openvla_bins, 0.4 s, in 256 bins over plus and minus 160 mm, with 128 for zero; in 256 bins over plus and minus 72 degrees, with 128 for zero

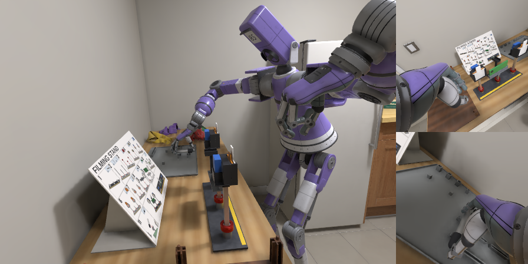R -88 115 1311, 6 97 25, -99 9 -9, 96, tips 15 -13 122, 21 98 127, 4 113 124, -12 100 121. L 210 -5 456, 8 87 49, 100 -5 -8, 13, tips 15 -33 124, 24 -60 126, 6 -61 125, -10 -40 66. Base. Camera 1283, -6 -97 -25

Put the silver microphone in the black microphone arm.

127 111 123 128 128 128 233 128 126 127 128 128 128 128 128 127 128 128 128 128 128 128 128 128 128 33 128 128 128 128 128 128 128 128 128 128 128 128 128 128 128
